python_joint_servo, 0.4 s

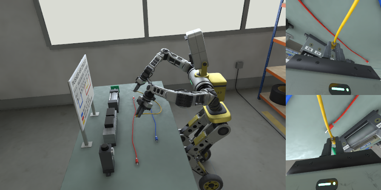R joints 116 36 -112 104 -104 65 -79, 546 -138 85, 57 1 -82, 38 88 28, 14. L joints 121 45 -116 110 -104 75 -79, 516 225 85, 51 18 -84, -53 83 -14, 14. Torso joints 283. Base. Camera 430 1377 881, 3 -87 -49, -100 0 -7
right.servo_j([2.031, 0.634, -1.953, 1.824, -1.822, 1.140, -1.384])
right.gripper.move(0.014)
left.servo_j([2.116, 0.786, -2.030, 1.922, -1.809, 1.311, -1.386])
left.gripper.move(0.014)
torso.move(0.283)
base.move(0.000, 0.000, 0.000)

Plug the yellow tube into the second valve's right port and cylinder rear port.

right.servo_j([1.920, 0.515, -1.864, 1.582, -1.696, 0.934, -1.755])
right.gripper.move(0.000)
left.servo_j([2.054, 0.848, -1.992, 1.744, -1.728, 1.090, -1.865])
left.gripper.move(0.000)
